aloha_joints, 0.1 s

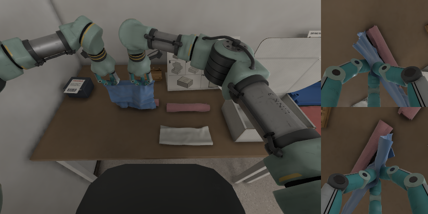R joints 92 -4 -88 64 110 -106 -78, 601 84 211, 25 0 -97, -97 1 -25, 5, tips 0 -6 145, 10 8 147, -11 8 148. L joints 92 39 -89 92 -131 100 22, 601 222 211, 25 0 -97, 97 0 25, 5, tips 0 5 145, 10 -8 147, -10 -7 147. Torso joints 394. Base. Head 0 50. Camera 105 2 624, 64 0 -77, 0 -100 0
[1.611, 0.680, -1.555, 1.600, -2.283, 1.749, 0.384, 0.03, 0.000, 0.005, 0.145, 0.010, -0.008, 0.147, -0.010, -0.007, 0.147, 1.598, -0.066, -1.530, 1.118, 1.922, -1.845, -1.368, 0.04, 0.000, -0.006, 0.145, 0.010, 0.008, 0.147, -0.011, 0.008, 0.148, 0.394, 0.000, 0.000, 0.000, 0.001, 0.872]

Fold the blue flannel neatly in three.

[1.589, 0.710, -1.560, 1.674, -2.287, 1.758, 0.424, 0.00, 0.000, 0.001, 0.142, 0.010, -0.006, 0.146, -0.010, -0.006, 0.146, 1.581, -0.042, -1.547, 1.207, 1.938, -1.844, -1.301, 0.00, 0.000, -0.001, 0.143, 0.010, 0.006, 0.146, -0.011, 0.006, 0.147, 0.394, 0.000, 0.000, 0.000, 0.001, 0.872]
